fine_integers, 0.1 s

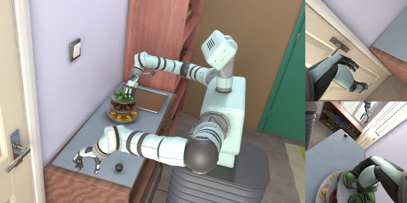R 498 -201 157, -1 1 -100, 26 97 1, 19, tips 12 23 105, 18 54 106, 3 55 105. L 440 420 197, 0 0 -100, -100 3 0, 45, tips 13 -10 105, 18 -68 106, 3 -68 106. Base. Camera 94 1142 948, 18 -85 -50, -95 -27 12
49769,-20109,15657,-4095,-31066,-103,1933,1190,2295,10518,1758,5441,10604,292,5536,10534,44050,42018,19663,21892,-22523,14,4536,1266,-1039,10479,1819,-6845,10574,344,-6825,10556,0,0,0

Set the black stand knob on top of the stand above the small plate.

49765,-20116,15662,-4096,-31066,-105,1977,1200,2229,10523,1760,5477,10616,292,5436,10534,44060,42002,19662,21888,-22519,21,4596,1278,-1047,10481,1816,-6863,10575,348,-6830,10552,2,-10,0
